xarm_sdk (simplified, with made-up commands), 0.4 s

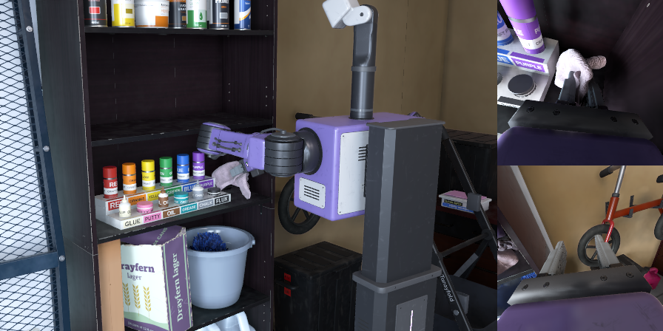R 462 -209 953, 99 -17 0, -17 -99 0, 55. L 648 37 954, 85 25 -47, 28 -96 0, 20. Base. Camera -1060 1059 1422, 83 -52 -22, -53 -85 0
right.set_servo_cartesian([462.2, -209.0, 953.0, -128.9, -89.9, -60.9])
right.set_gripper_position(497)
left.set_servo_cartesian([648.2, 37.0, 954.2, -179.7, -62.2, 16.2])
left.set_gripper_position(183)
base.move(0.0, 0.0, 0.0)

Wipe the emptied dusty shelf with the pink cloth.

right.set_servo_cartesian([462.1, -208.6, 953.1, -33.3, -90.0, -156.5])
left.set_servo_cartesian([678.4, 43.4, 905.5, -179.5, -58.5, 14.7])
left.set_gripper_position(97)
